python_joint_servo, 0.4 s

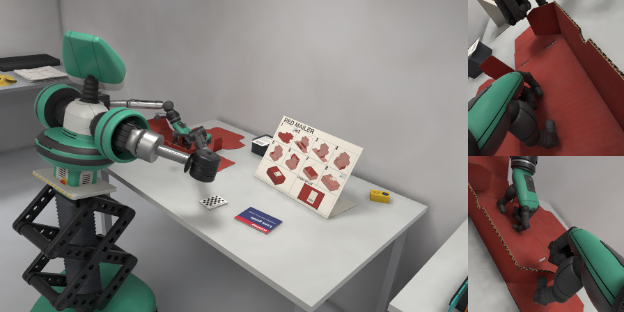R joints 71 64 -70 119 48 -36 32, 552 -125 57, 29 19 -94, 77 53 35, 12, tips 16 16 107, 21 42 64, 6 44 74, -10 41 66, -21 39 60. L joints 87 27 -81 67 105 -62 -54, 598 36 -1, 1 1 -100, -8 100 1, 28, tips 16 -17 107, 16 -76 107, 6 -44 74, -10 -40 66, -21 -39 60. Torso joints 177. Base. Camera -775 -1327 858, 73 55 -42, 62 -78 6
right.servo_j([1.234, 1.126, -1.221, 2.078, 0.838, -0.629, 0.554])
right.gripper.move(0.012)
right.move_thumb(0.016, 0.016, 0.107)
right.move_index(0.021, 0.042, 0.064)
right.move_middle(0.006, 0.044, 0.074)
right.move_ring(-0.010, 0.041, 0.066)
right.move_little(-0.021, 0.039, 0.060)
left.servo_j([1.519, 0.463, -1.420, 1.166, 1.841, -1.083, -0.940])
left.gripper.move(0.028)
left.move_thumb(0.016, -0.017, 0.107)
left.move_index(0.016, -0.076, 0.107)
left.move_middle(0.006, -0.044, 0.074)
left.move_ring(-0.010, -0.040, 0.066)
left.move_little(-0.021, -0.039, 0.060)
torso.move(0.177)
base.move(0.000, 0.000, 0.000)

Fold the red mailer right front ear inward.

right.servo_j([1.325, 1.039, -1.276, 1.955, 1.182, -0.566, 0.167])
right.gripper.move(0.011)
right.move_thumb(0.016, 0.017, 0.107)
right.move_index(0.020, 0.041, 0.065)
right.move_ring(-0.010, 0.041, 0.065)
left.servo_j([1.504, 0.446, -1.435, 1.137, 1.832, -1.080, -0.951])
left.gripper.move(0.034)
left.move_thumb(0.017, -0.016, 0.107)
left.move_index(0.014, -0.086, 0.112)
torso.move(0.176)
base.move(0.000, 0.000, 0.001)
